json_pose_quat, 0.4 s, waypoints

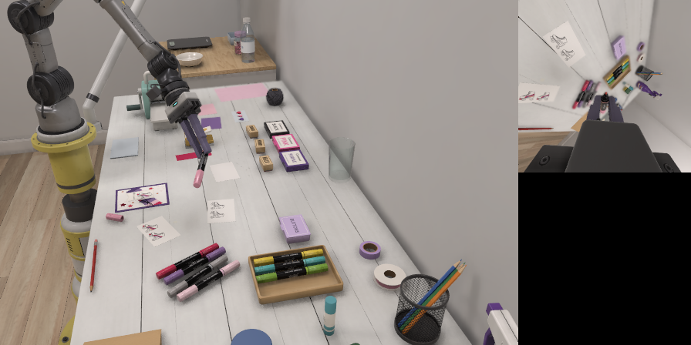R 496 33 189, 69 -29 -67, 72 20 66, 14. Camera 1153 -694 702, -49 71 -51, 83 55 -3
{"arm": {"position": [0.496, 0.033, 0.189], "rotation": [0.383, 0.618, 0.672, 0.140], "gripper": 0.014}}

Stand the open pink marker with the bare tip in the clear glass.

{"arm": {"position": [0.540, 0.109, 0.218], "rotation": [0.270, 0.688, 0.599, 0.307], "gripper": 0.000}}
